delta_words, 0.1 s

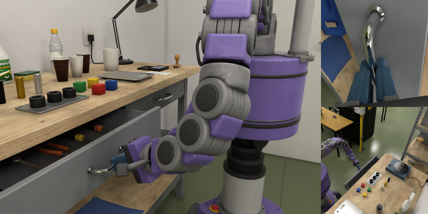R -106 331 622, -69 41 60, -37 -91 19, 12. Camera 1127, 0 28 96, 100 0 0

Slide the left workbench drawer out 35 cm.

R right 46 up 1 near 24 tipaway 0 close 12
